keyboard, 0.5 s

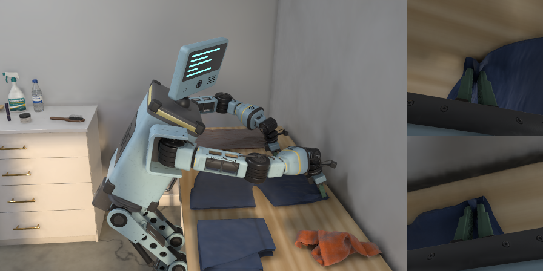R 551 934 1584, 39 92 2, 10 -2 -99, 10. L 398 934 1918, 29 96 4, 11 1 -99, 10. Base. Camera 1772, 1 38 92, 100 -1 0

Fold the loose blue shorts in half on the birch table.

R> a11 r54 s1 x4 L> a7 r32 s1 x5
